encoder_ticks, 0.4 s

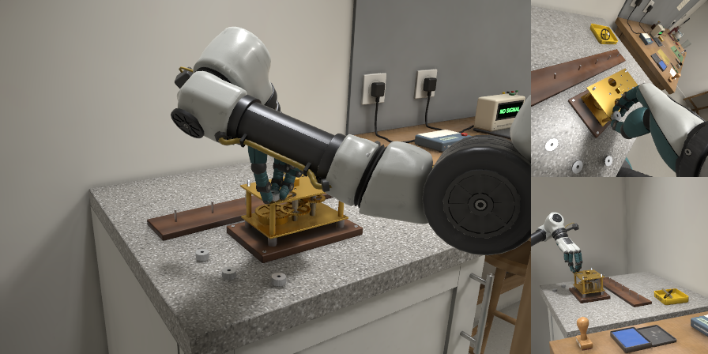R joints 34 -6 73 -44 -109 88, 509 -288 974, 0 0 -100, -14 -99 0, 13, tips 15 33 124, 23 62 125, 6 60 125, -10 42 56, -22 42 51. Torso joints 440. Base. Camera 200 306 1227, 45 -83 -32, -88 -48 0
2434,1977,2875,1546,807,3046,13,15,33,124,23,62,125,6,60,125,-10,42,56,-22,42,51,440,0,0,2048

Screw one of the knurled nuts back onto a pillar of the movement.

2360,1980,3006,1572,918,2799,15,15,31,124,23,64,125,6,62,125,-10,42,56,-22,42,50,440,0,0,2048
